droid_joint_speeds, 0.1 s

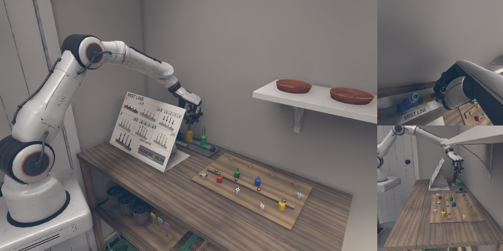R joints -22 36 78 -52 52 55, 775 209 148, 0 0 -100, 92 -40 0, 3, tips 17 53 176, 33 74 177, 8 81 178, -15 61 79, -31 60 72. Torso joints 488. Base. Camera 109 -727 639, 52 74 -41, 82 -57 2

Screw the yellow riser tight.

[0.12, 0.02, -0.13, 0.57, -0.05, -0.80, 0.97, 0.000, 0.000, 0.000, 0.000, 0.000, 0.000, 0.000, 0.014, 0.002, 0.000, 0.000, 0.000, 0.000, 0.000, 0.000, 0.000, 0.000, 0.000, 0.00]
